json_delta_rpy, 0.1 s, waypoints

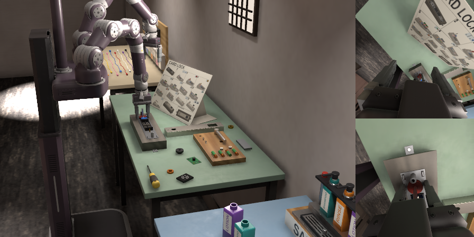R 333 61 62, 1 0 -100, 100 1 1, 48. L 433 290 314, -1 -1 -100, 73 -68 0, 94. Base. Camera -20 -2121 938, 23 90 -38, 97 -24 0

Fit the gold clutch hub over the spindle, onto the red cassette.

{"right": {"position": {"x": 1.1, "y": 0.3, "z": 17.7}, "rotation": {"roll": -0.1, "pitch": 0.0, "yaw": -0.1}}, "left": {"position": {"x": 0.1, "y": 0.3, "z": -0.2}, "rotation": {"roll": 0.0, "pitch": -0.1, "yaw": -0.3}}, "base": {"forward": 0.0, "left": -0.9, "turn_left": 0.0}}
